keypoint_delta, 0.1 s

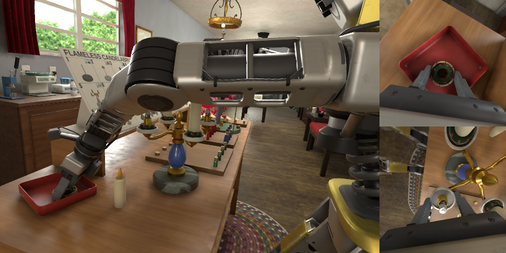R 65 140 677, 0 100 0, -99 0 -14, 57. L -305 319 527, -50 87 2, 3 0 100, 55. Base. Camera 340, 2 24 97, 100 -7 0

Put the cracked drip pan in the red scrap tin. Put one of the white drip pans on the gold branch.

R500505500490500498510500501 L500500500499499490500499510 B500500500
